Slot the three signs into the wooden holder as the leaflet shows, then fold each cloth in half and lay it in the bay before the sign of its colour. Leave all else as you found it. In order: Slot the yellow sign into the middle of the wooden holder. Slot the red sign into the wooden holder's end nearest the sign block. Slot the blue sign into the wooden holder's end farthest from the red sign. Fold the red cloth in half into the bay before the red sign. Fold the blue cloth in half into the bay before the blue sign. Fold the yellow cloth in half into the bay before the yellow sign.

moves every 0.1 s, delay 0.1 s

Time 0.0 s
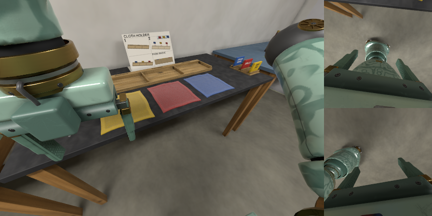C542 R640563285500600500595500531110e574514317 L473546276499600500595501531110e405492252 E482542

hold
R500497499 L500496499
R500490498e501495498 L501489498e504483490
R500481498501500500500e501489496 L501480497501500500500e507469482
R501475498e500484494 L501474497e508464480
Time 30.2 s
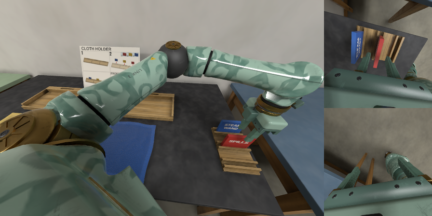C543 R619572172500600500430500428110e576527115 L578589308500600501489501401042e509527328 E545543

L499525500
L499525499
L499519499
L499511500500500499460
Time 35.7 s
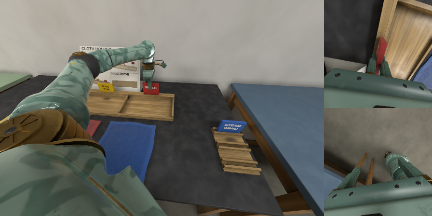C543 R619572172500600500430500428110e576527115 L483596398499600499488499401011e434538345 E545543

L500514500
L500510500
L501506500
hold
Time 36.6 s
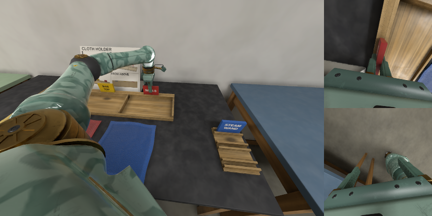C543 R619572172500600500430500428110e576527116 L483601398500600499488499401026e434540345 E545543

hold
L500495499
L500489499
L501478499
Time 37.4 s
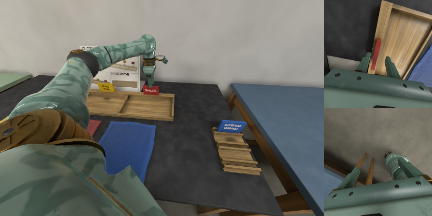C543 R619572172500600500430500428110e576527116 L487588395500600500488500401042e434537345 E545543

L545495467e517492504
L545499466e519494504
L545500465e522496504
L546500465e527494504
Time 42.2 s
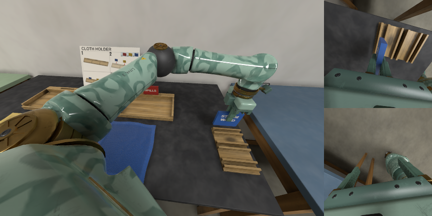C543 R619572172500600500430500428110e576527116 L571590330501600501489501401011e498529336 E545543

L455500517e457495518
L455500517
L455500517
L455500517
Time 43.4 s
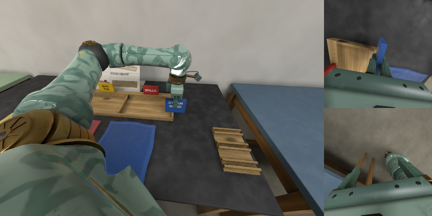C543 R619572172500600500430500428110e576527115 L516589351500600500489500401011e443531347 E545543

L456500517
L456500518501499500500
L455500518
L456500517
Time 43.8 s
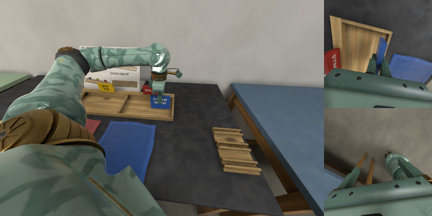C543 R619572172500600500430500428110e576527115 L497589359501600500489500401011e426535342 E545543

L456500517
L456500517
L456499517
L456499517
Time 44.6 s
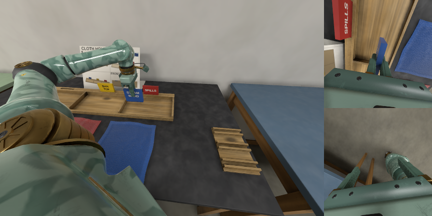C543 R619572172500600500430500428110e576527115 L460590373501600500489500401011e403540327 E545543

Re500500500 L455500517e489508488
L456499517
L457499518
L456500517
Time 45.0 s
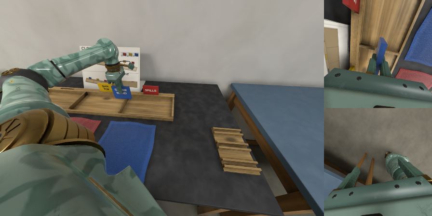C543 R619572172500600500430500428110e576527115 L442589380501600500489500401011e398543322 E545543

L456500517
L456500517
L459500516
L464499514
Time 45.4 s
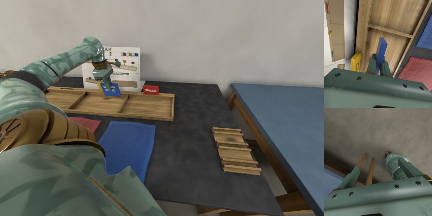C543 R619572172500600500430500428110e576527115 L423590387501600499490499401011e397544320 E545543

L473499511
L483499507
L493499504
hold
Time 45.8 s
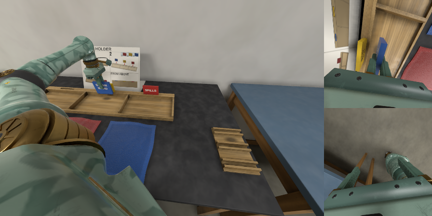C543 R619572172500600500430500428110e576527115 L411590392501600499490500401011e398543321 E545543

hold
hold
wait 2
B498503500
B494507500
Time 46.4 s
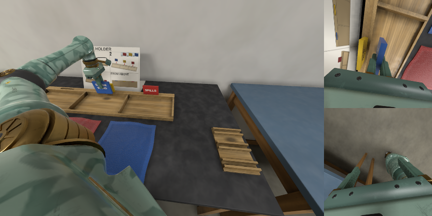C543 R619572172500600500430500428110e576527115 L411590392500600500490500401011e398543321 E545543

B490512500
B486517500
B483523500
L499500500 B479527500
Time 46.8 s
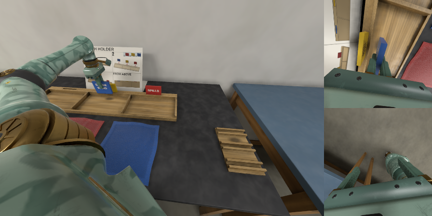C543 R619572172500600500430500428110e576527116 L411589392500600500490500401011e398543321 E545543

B476531500
B474533500
B472536500
B470538500
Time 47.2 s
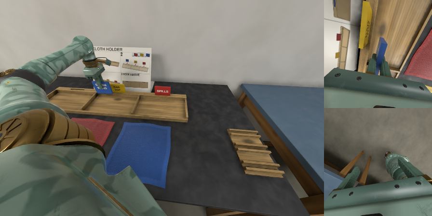C543 R619572172500600500430500428110e576527116 L411590392501600500490500401011e398543321 E545543

B470539500
B469539500
B469540500
B470538500
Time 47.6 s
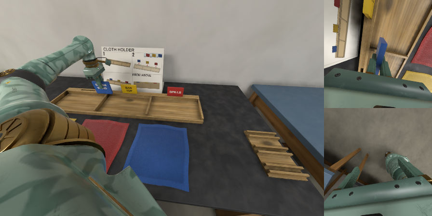C543 R619572172500600500430500428110e576527115 L411590392500600500490500401011e398543321 E545543

B471537500
B473534500
B476530500
B479527500
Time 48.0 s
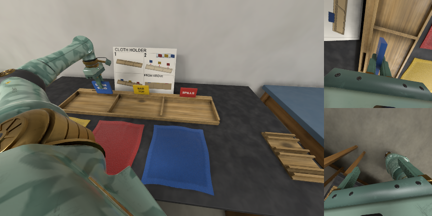C543 R619572172500600500430500428110e576527115 L411590392501600500490500401011e398543321 E545543

B482523500
B486518500
B490513500
B494508500
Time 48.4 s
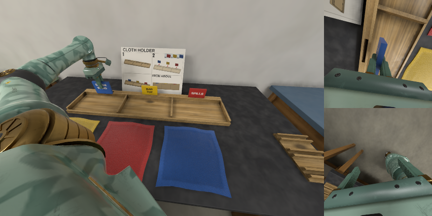C543 R619572172500600500430500428110e577527115 L411590392501600500490500401011e398543321 E545543

hold
hold
hold
hold
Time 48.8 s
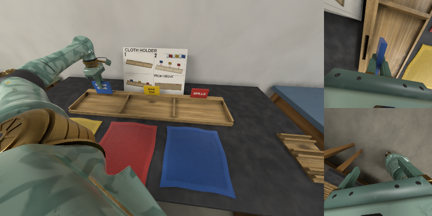C543 R619572172500600500430500428110e576527115 L411590392501600500490500401011e398543321 E545543

hold
L500500505
L500501512
L501503523
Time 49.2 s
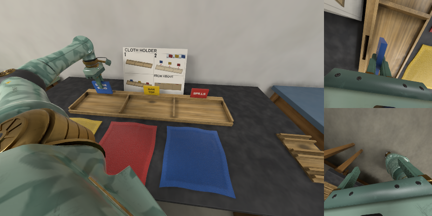C543 R619572172500600500430500428110e576527115 L411590393501600500490500401011e398543322 E545543

L501504529
L501503526501500501500
L500501518
L499500509
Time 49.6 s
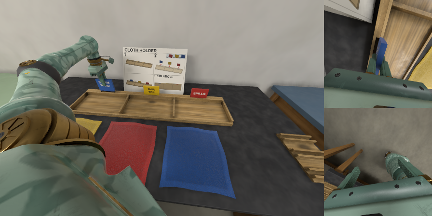C543 R619572172500600500430500428110e576527115 L411591403501600499490499401011e407539330 E545543

hold
hold
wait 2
L499501499
L497503498
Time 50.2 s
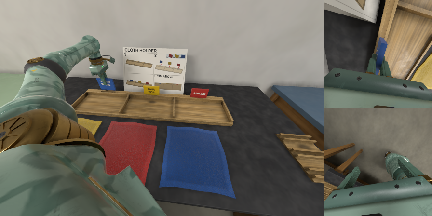C543 R619572172500600500430500428110e576527115 L411591405500600500490500401011e410539332 E545543

L497506498500501500500
L497508498
L499510499
L499512500
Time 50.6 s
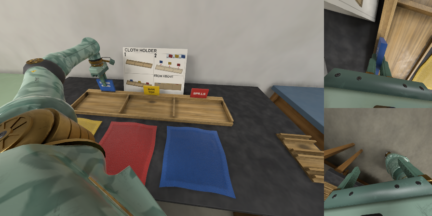C543 R619572172500600500430500428110e576527115 L410594404500600500489500401011e409540332 E545543

L500513500
L500513500
L500510500
L500506500
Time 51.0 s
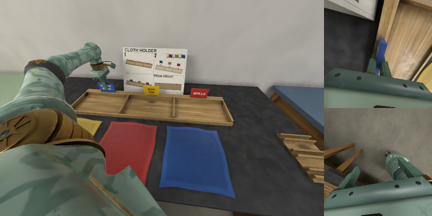C543 R619572172500600500430500428110e576527115 L410599404500600500489500401011e409540332 E545543

hold
hold
hold
R499500507500500500460 L500503500500500500531
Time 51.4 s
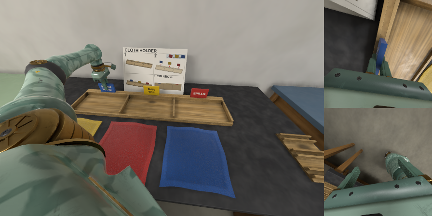C543 R619572172500600500430500428110e576527116 L410600405500600500489500401011e409541332 E545543

R499501515500500500460 L500502500
R499503529500500500460 L500495500
R499505540500500500470 L500485499
R498506549 L502471498
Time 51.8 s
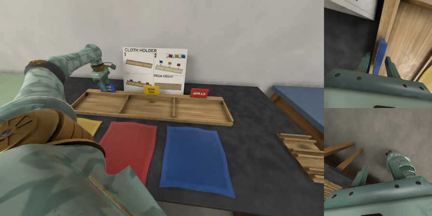C543 R619573180500600500430500428044e581529118 L410600404500600500489500401042e409541332 E545543

R496507554500501500500 L507464494500501500500
R492507555 L520470484499505500500
R487506555 L534483472499508500497
R482505553 L542493466500510500500
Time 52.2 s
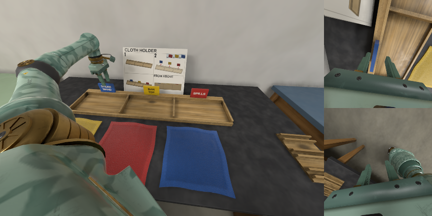C543 R617576203500600499430499429040e601536132 L416587400500600500484500401042e406540329 E545543

R478505552e533521553 L545499463499510500500
R474505550e527516554 L545502463499511500500
R472505550e522513558 L545503463499511499500e494505493
R469505547e517508556 L545503463498510499500e497504496
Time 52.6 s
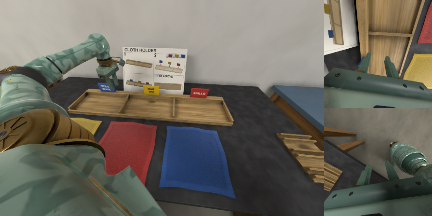C543 R607578225500600499430500429040e615545155 L434587386499600501470501405039e399542323 E545543

R466505545501501500500e513503555 L545503463498510499500
R463505543e509502556 L545503463499511500500
R461505541e504501557 L546502463499511499500
R459505538e499502556 L545502463499510499500
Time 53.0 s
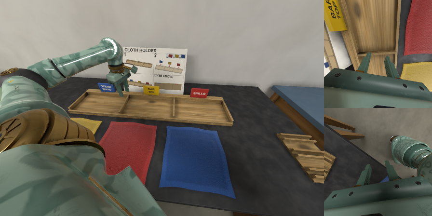C543 R593580244501600499429500430040e621547179 L452588371499600501456501410039e399543322 E545543

R456505535 L545503463499511500500
R453506531 L545503463499511500500
R452507528e487503553 L545503463498510500500
R451507527500501501500 L545502463498510499500
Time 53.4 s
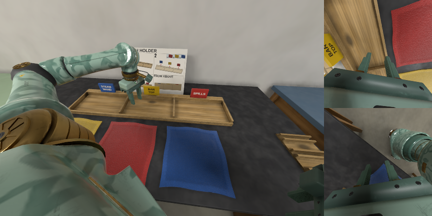C543 R574583258501600500429500430040e619549203 L471589356499600501443500418039e404541327 E545543

R452506529 L544503463499511499500
R454506532e474499549 L543506462499511499500
R457507536 L541510463499509500500
R459507540 L532519465499507500500
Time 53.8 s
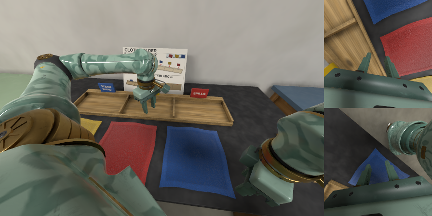C543 R555586271501600499428500430040e610549226 L489591342500600500432500427039e415538336 E545543

R462508543 L520526471499505499500
R464509543 L509524480
R465513541501501501500e464509531 L503517488
R468522532 L500510494
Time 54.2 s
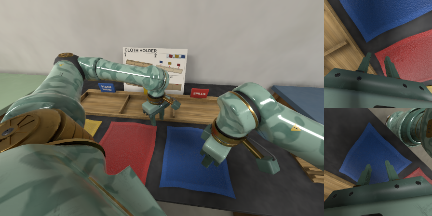C543 R539589289501600499428500430040e595548243 L497600332500600500428499431039e425538341 E545543

R474528520 L500503498500500500500
R482525510e486511507 L500500499
R490518503e495506502
R496510500
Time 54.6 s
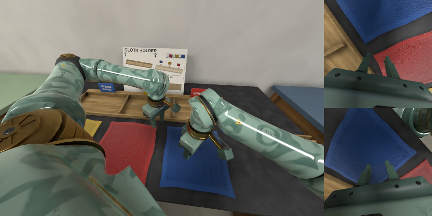C543 R530599297501600499428500431040e584553251 L497602331500600500428500431039e425539342 E545543

hold
hold
hold
hold
hold
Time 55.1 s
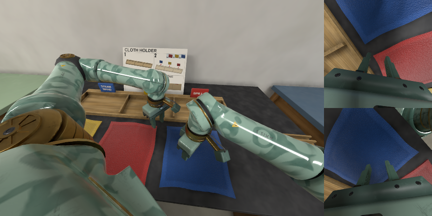C543 R529601297500600500428500431040e583554251 L497602331500600500428500431039e425539342 E545543

B500500503
B501498511
B502496524
B503494537
B504493549
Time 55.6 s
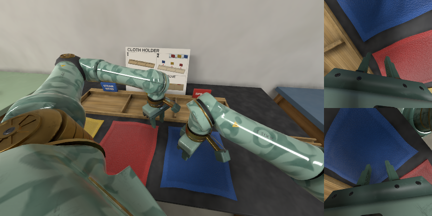C543 R529601297500600500428500431040e583554251 L497602331500600500428499431039e425539342 E545543

B504491559
B505490568
B506489574
B506488577
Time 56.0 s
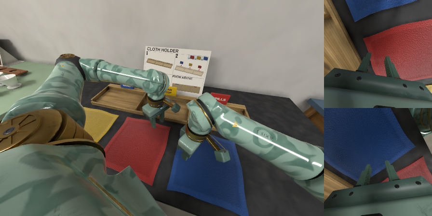C543 R529601297500600500428500431040e583554251 L497602331500600500428499431039e425539342 E545543

B506488579
R500499499 B506488579
B506489576
B506489572
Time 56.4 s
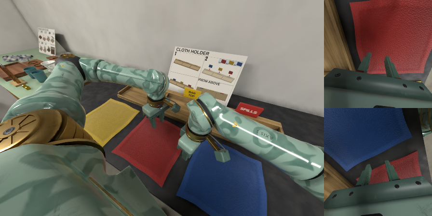C543 R529601297500600500428500431040e583554251 L497602331500600500428500431039e425539342 E545543

B506490564
B505492556
B503494544
B502495533
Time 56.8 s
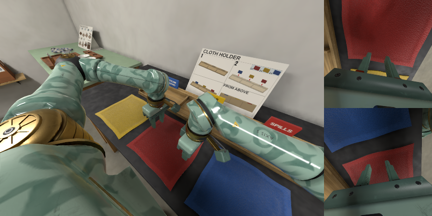C543 R529601297500600500428500431040e583554251 L497602331500600500428500431039e425539342 E545543

B501497520
hold
hold
hold
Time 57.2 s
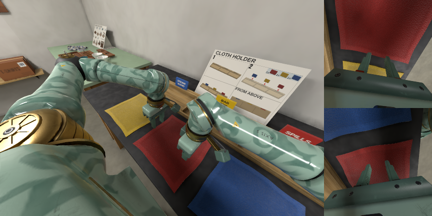C543 R529601297500600500428500431040e583554251 L497602331500600500428500431039e425539342 E545543

hold
E496501
E477503
E446507
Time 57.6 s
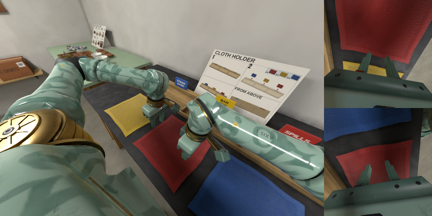C543 R529601297500600500428500430040e583554252 L496602331500600500429500430039e424539341 E544543

E411511
E385515
E373516
E380515
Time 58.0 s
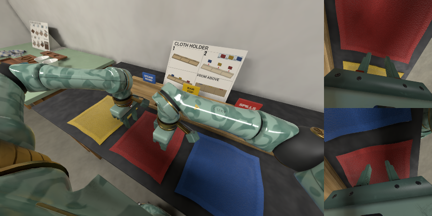C546 R503600303500600500457500410040e570553279 L461601323500600500458500409039e390538307 E524546

E404512
E440508
hold
hold
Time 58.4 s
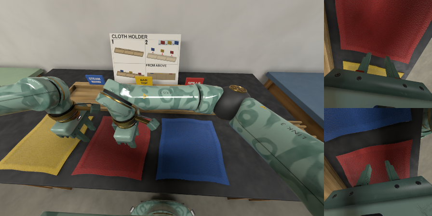C549 R476599298500600500495500400040e547552302 L429600301500600499495500400039e369537260 E501549

hold
hold
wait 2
R502503502 L501503500
R505509504500499500500 L502508500500499500500
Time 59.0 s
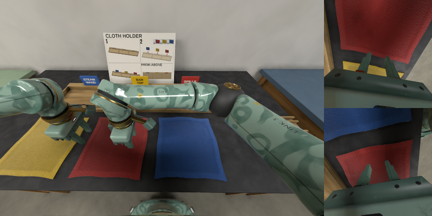C549 R474599298500600500497500400040e545552303 L427600299500600500497500400039e369537257 E500549

R509518508500497500500 L504515500500498500500
R511524511500496500500 L505521500501497500500
R509524509 L504523499
R505521504 L502520499
